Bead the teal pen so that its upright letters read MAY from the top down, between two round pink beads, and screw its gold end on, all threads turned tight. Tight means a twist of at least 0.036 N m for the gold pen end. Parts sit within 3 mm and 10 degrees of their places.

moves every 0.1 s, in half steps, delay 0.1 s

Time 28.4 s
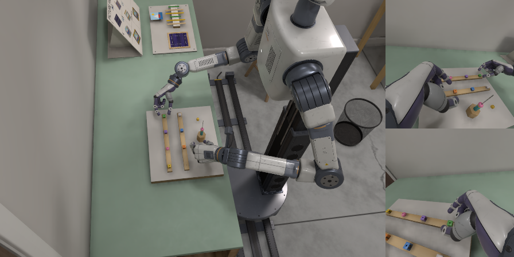C557 R485828489511564424401500486019t515523624i515571625m506543575r491540566l479539559e581779547 L525801431484566573598500522020t515477625i515428626m506456573r490459564l479462559e638770388

L493488481498496500500r500501501e499496494
hold
L500500500
hold
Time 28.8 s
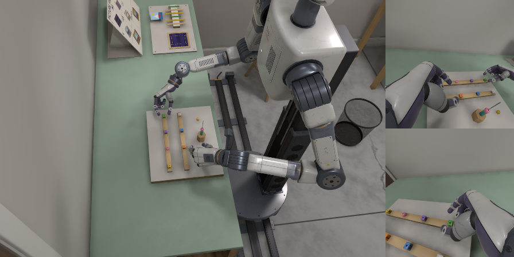C557 R485828489510564424401500486019t515523624i515571625m506543575r491540566l479539559e581779547 L524798426481567572597500525020t515477625i515428626m506457574r490460566l479461560e639769387

R500504502t500506500i500496500
R499518504500498500500
R499532506t500506500i500496500
R499532504t500505500i500495500
R500524502t500504500
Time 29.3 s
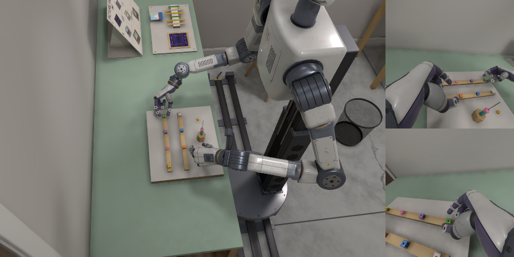C557 R485831490511564424401500485012t515529624i515567625m506543575r491540566l479539559e580779547 L524798426481567572597500525020t515477625i515428626m506457574r490460566l479461560e639769387

Rt500504500i500495500
Rt500504500i500495500
R500500500t499504500i500495500
Rt500505500i501495500
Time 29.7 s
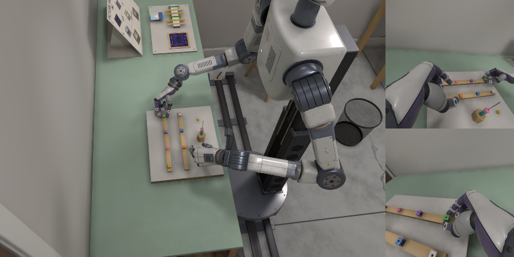C557 R485834490511564424401500485005t515533625i515562626m506543575r491540566l479539559e579779546 L524798426481567572597500525020t515477625i515428626m506457574r490460566l479461560e639769387

Rt500503499i501497499
Rt501509497i502491497m500500498r499500499l500500499
Rt501515494i502485494m500500497r500500497l501500497
Rt501518494i502484494
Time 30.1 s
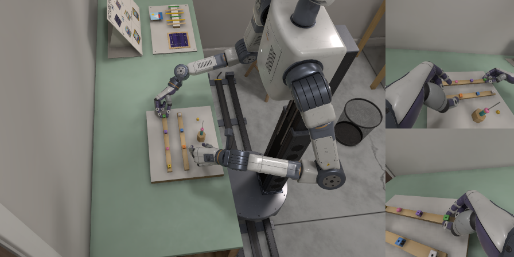C557 R485834490511564424401500485002t515534625i516560625m506543574r490540566l479539559e579779546 L524798426481567572597500525020t515477625i515428626m506457574r490460566l479461560e639769387

Rt501511496i501489496m500500497r500500497
Rt500507498i501494498m500500497r500500497l501500497
Rm500500497
R500492500m500500497r500500497
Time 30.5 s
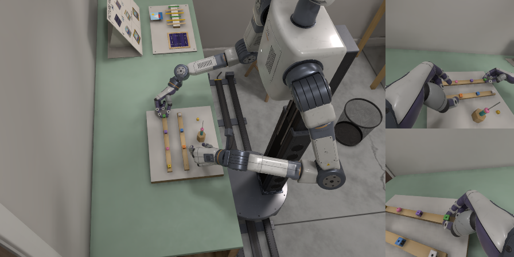C557 R485834490511564424401500485002t515535624i516559625m506544571r490540562l479539556e579779546 L524798426481567572597500525020t515477625i515428626m506457574r490460566l479461560e639769387

R500478500m500500497r500501497l500501498
R504452499
R509432496500498500500t501507498m500500497
R523422486500496500500t501508498i501492498m500500497r499501499l500501499e528498516
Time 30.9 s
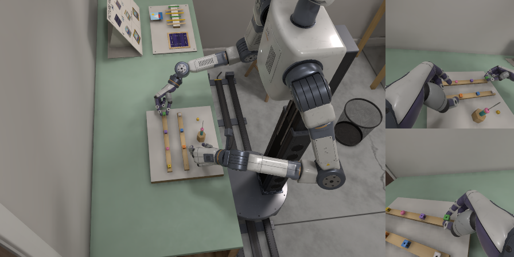C557 R485827490511564424401500485002t515535624i516560625m506544567r491540558l479540553e581779548 L524798426481567572597500525020t515477625i515428626m506457574r490460566l479461560e639769387

R541422474500494500500t501510497i501490497r499501499l500501499
R557430464500494500500t502511496i502489496m500501498
R568440457498494500500t502513495i502487495m500501498r500501499l500501499
R572446456498494499500t502515495i503486495r500501499
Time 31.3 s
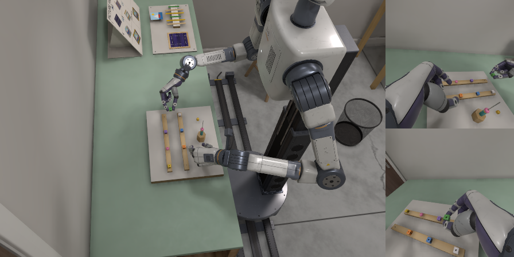C557 R495812484514565425402500482002t515535624i516559625m506545564r490541557l479541552e589778551 L524798426481567572597500525020t515477625i515428626m506457574r490460566l479461560e639769387

R572448456500494498500t502516494i503485494
R572448456500494500500r500501499l500500499
R572452456498494500500
R571462463498494500500
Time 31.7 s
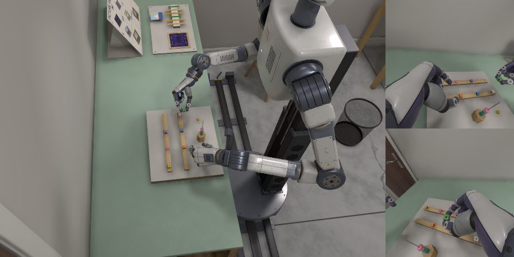C557 R510801475517565426402500478001t516536624i517559625m506545563r490542556l478542551e600778550 L524798426481567572597500525020t515477625i515428626m506457574r490460566l479461560e639769387

R568476467e554492485
R560488478e552490486
R548498485500498500500t502513496i501487496
R527502492t501508498i500492498
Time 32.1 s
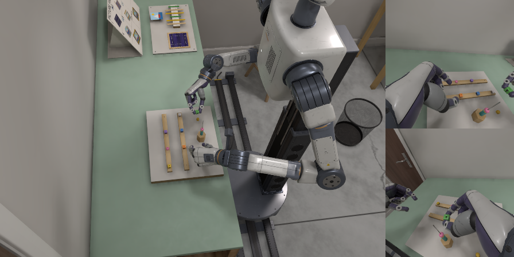C557 R523796470518564426403500476001t516536624i517559625m506545563r490543556l478542551e611776547 L524798426481567572597500525020t515477625i515428626m506457574r490460566l479461560e639769387

Rt501506498i500493498
hold
Rm500500501l500500501
R500500500t501507498
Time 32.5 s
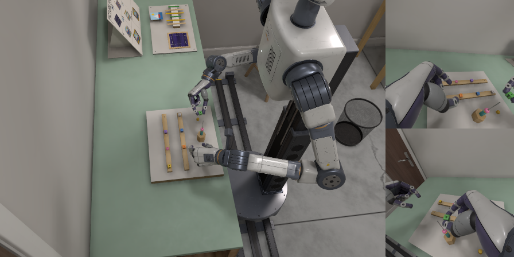C557 R526796469519564426403500476002t516535624i516560625m506545563r490543556l478542551e614775547 L524798426481567572597500525020t515477625i515428626m506457574r490460566l479461560e639769387

R503500495
R504500491
R504500489e499500502
R505500488e496498507
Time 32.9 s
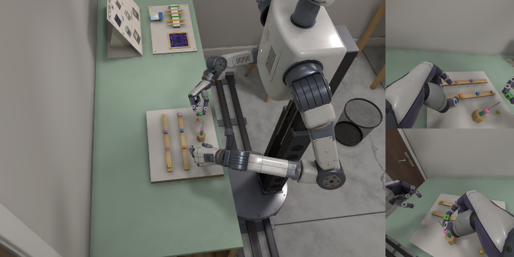C557 R527797468519564426403500476002t516535624i516560625m506545563r490543556l478542552e614775547 L524798426481567572597500525020t515477625i515428626m506457574r490460566l479461560e639769387

R506500490e497500505
R506500490
R505500488e498500500
R505500488e496498501
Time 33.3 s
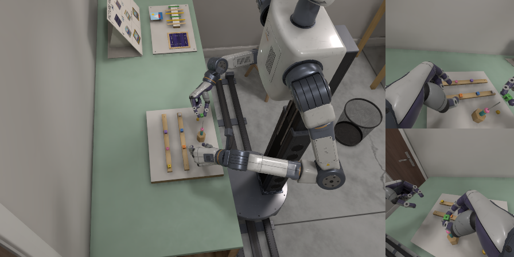C557 R528797466519564426403500476002t516535624i516560625m506545563r490543556l478542552e614775547 L524798427482567572597500525020t515477625i515428626m506457574r490460566l479461560e639770387

R504500491e496500501
R504500489e498500499
R505500488e498500499
R505500488e498500500
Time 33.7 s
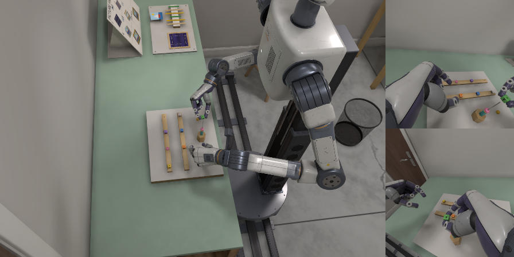C557 R529796463519564426403500475002t516535624i516560625m506545563r490543556l478542552e614775548 L524798426481567572597500525020t515477625i515428626m506457574r490460566l479461560e639769387

R504502493
R501502498
R500508500
R500510500
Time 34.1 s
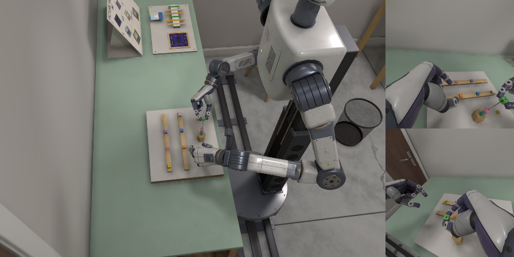C557 R529797462519564426403500476002t516535624i516560625m506545563r490543556l478542552e614775548 L524798426481567572597500525020t515477625i515428626m506457574r490460566l479461560e639769387

R500512500
R500512500
R500512500
R500508500
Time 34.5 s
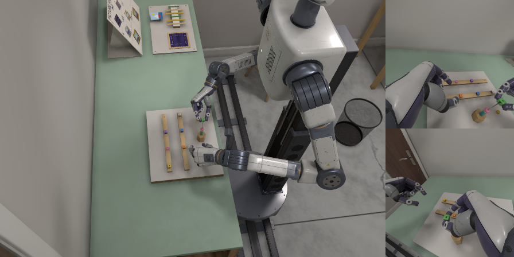C557 R529799462519564426403500476002t516535624i516560625m506545563r490543556l478542552e614775548 L524798426481567572597500525020t515477625i515428626m506457574r490460566l479461560e639769387

R500504500
hold
hold
R500516502
R500534502
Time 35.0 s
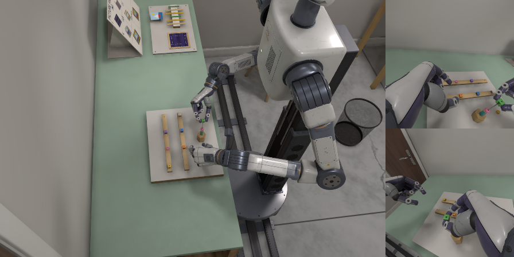C557 R529800462519564426403500475002t516535624i516560625m506545563r490543556l478542552e614775548 L524798426481567572597500525020t515477625i515428626m506457574r490460566l479461560e639769387

R500546502
R499546502
R499542504
R500534502
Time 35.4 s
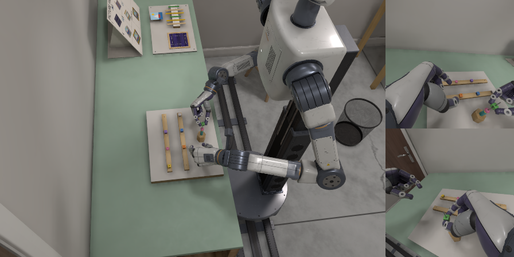C557 R529809462519564426403500475002t516535624i516560625m506545563r490543556l478542552e612775550 L524798426481567572597500525020t515477625i515428626m506457574r490460566l479461560e639769387

R500520502
hold
hold
hold
